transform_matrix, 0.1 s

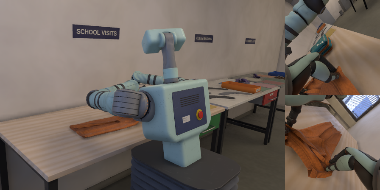R 610 -221 878, -1 -5 -100, 12 99 -5, 0, tips 14 33 106, 19 44 106, 3 41 106. L 454 -215 879, 1 -5 -100, -15 99 -5, 0, tips 10 -29 105, 14 -42 105, 2 -41 106. Base. Camera -558 827 1336, 68 -69 -24, -70 -71 5
right matrix: -0.992 0.124 -0.006 0.610 0.124 0.991 -0.054 -0.221 -0.001 -0.055 -0.998 0.878; gripper: 0.000; thumb: 0.014 0.033 0.106; index: 0.019 0.044 0.106; middle: 0.003 0.041 0.106
left matrix: -0.989 -0.146 0.006 0.454 -0.146 0.988 -0.054 -0.215 0.002 -0.055 -0.999 0.879; gripper: 0.000; thumb: 0.010 -0.029 0.105; index: 0.014 -0.042 0.105; middle: 0.002 -0.041 0.106
base: 0.000 0.000 0.000

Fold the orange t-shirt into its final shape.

right matrix: -0.992 0.123 -0.013 0.609 0.124 0.990 -0.059 -0.216 0.005 -0.061 -0.998 0.888; thumb: 0.014 0.058 0.097; index: 0.016 0.030 0.101; middle: 0.004 0.035 0.103
left matrix: -0.989 -0.146 0.012 0.454 -0.146 0.987 -0.071 -0.210 -0.001 -0.072 -0.997 0.889; thumb: 0.014 -0.048 0.098; index: 0.016 -0.029 0.100; middle: 0.004 -0.034 0.102
